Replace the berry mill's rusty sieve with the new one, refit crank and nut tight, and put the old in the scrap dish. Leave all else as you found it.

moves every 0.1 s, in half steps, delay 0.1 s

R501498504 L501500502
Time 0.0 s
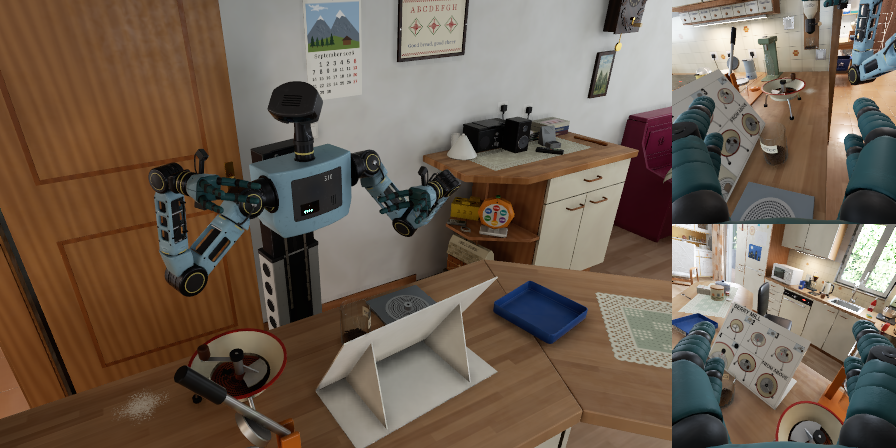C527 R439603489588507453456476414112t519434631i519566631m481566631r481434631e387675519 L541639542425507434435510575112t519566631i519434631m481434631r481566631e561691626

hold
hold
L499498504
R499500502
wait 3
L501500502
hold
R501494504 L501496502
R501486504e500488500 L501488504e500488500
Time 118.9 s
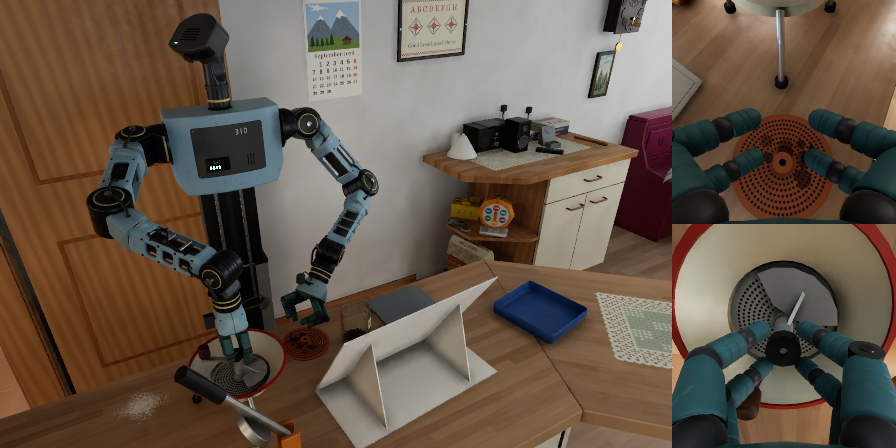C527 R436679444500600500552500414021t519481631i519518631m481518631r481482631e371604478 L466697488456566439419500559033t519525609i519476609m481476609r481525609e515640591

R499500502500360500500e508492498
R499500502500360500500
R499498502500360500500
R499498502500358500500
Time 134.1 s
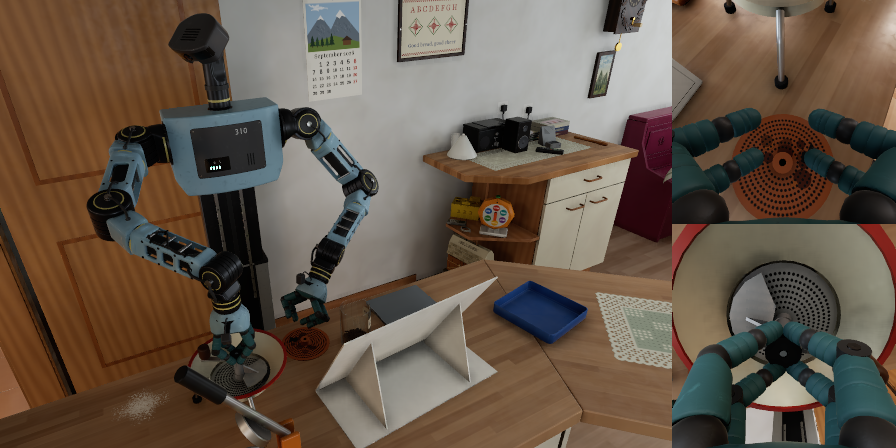C527 R436679444500600500401500486000t519492629i519507629m481508629r481495629e370606479 L466697488456566439419500559033t519525609i519476609m481476609r481525609e515640591

R499494502t500503499i500495498m500494498r500504498 L501538502
R495472503t500499500i500501500m500501500r500499500 L501558502
R487446507499500498500 L501566502
R465430516494492491500t500498500i500502500m500503500r500498500 L501562504
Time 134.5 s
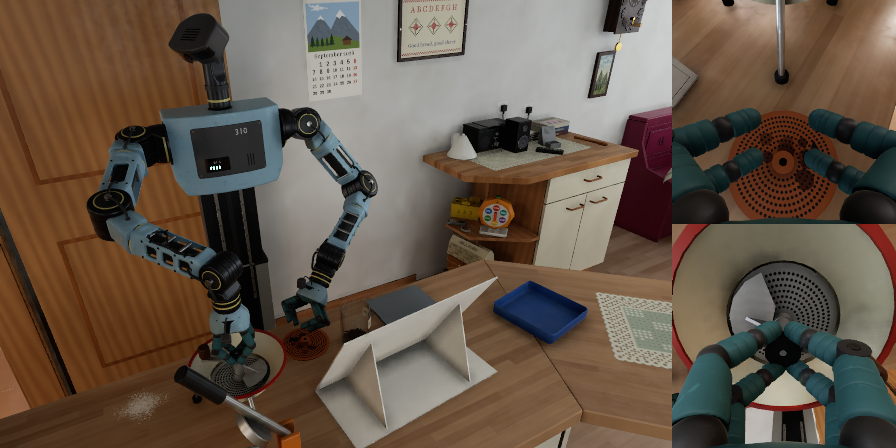C527 R436679444500600500401500486002t519490630i519508630m481509630r481494629e370606479 L466702488456566439419500559033t519525609i519476609m481476609r481525609e514641590

R442424524485482483500t500496500i500503499m500505500r500497499 L498550507t500495500i500505500m500505500r500495500
R420446534472466472500t499483501i500517501m500517501r500482501 L498536507
R412466536462452465500t499482501i500519501m500518501r500479501 L497528503t500495500i500505500m500505500r500495500
R410480536452444461500i500516501m500516501r500482501 L498518501t500495500i500505500m500505500r500495500
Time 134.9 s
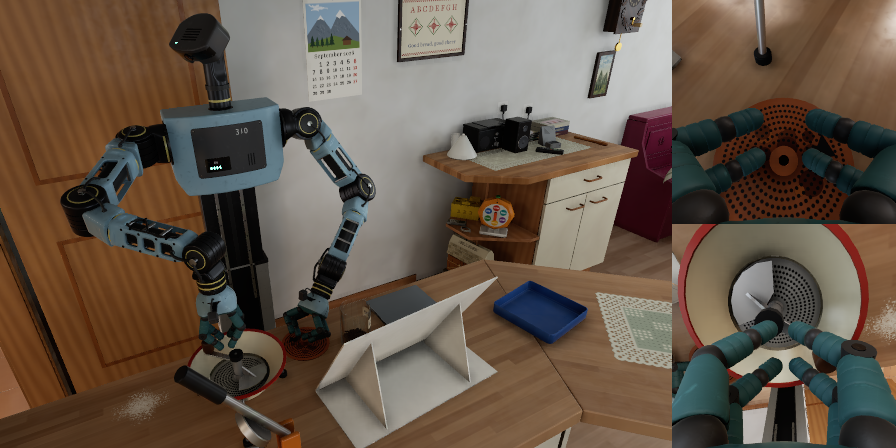C527 R430669446508599493403506478013t519485630i519514630m481514630r481488630e355601478 L466711488456566439419500559026t519521609i519479609m481478609r481522609e512643588

R412484536449442462500 Lt500495500i500505500m500505500r500495500
R415486537443442463500t500497500i500504500r500495500 Lm500499500r500495500
R415484539439444466500 Lt500500499i500502498m500502498r500498499
R421486539437450471500i500502500 L501500502t500499498i500504496m500506496r500495496
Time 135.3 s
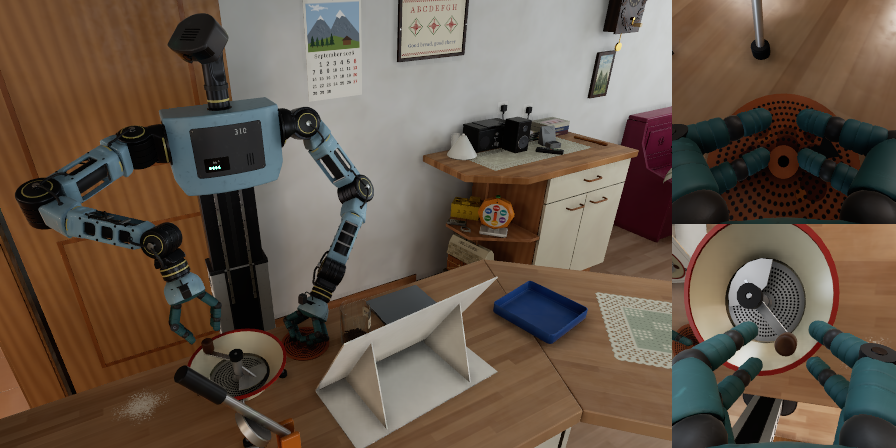C527 R416666450533590473417515447042t518471631i519529631m481529631r481471631e326600488 L466713488456566439419500559016t519516609i519484609m481482610r481518609e511643587

R427486538440456475500 L501498502t500497496i500507494m500510493r500492494
R436488533452466482500 L501484504m500510494
R448490528466476488500 L501468510
R464494522481486492500 L500446531t500499499i500502499
